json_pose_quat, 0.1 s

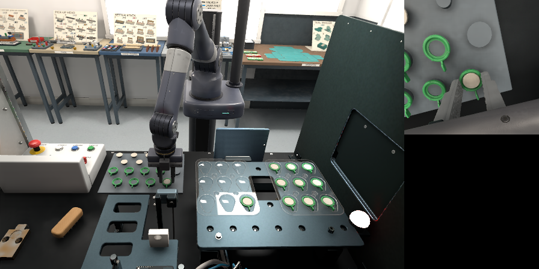R 514 -149 34, 0 0 -100, 0 100 0, 30. Base. Camera 1140 -66 646, -83 4 -56, 3 100 4
{"arm": {"position": [0.514, -0.149, 0.034], "rotation": [0.002, -0.002, 1.000, 0.002], "gripper": 0.030}, "base": [0.000, 0.000, 0.000]}

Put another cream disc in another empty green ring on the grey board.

{"arm": {"position": [0.516, -0.149, 0.034], "rotation": [0.002, -0.005, 1.000, 0.002]}}
